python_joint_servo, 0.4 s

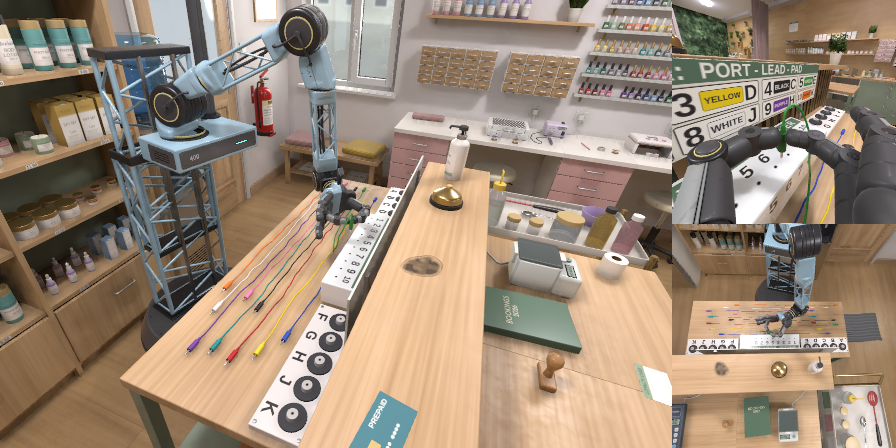R joints -18 57 7 121 -118 92 -95, 730 37 152, 77 -63 -4, -63 -77 0, 3, tips 0 -15 158, 30 95 176, 0 11 160, -30 95 176. Torso joints 590. Camera 1168 -727 682, -46 72 -52, 83 56 4
arm.servo_j([-0.320, 0.988, 0.126, 2.116, -2.068, 1.605, -1.659])
arm.gripper.move(0.003)
arm.move_thumb(0.000, -0.015, 0.158)
arm.move_index(0.030, 0.095, 0.176)
arm.move_middle(0.000, 0.011, 0.160)
arm.move_ring(-0.030, 0.095, 0.176)
torso.move(0.590)

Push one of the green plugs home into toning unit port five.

arm.servo_j([-0.326, 0.997, 0.127, 2.103, -2.062, 1.604, -1.664])
arm.gripper.move(0.000)
arm.move_thumb(0.000, -0.008, 0.154)
arm.move_index(0.030, 0.096, 0.176)
arm.move_middle(0.000, -0.002, 0.152)
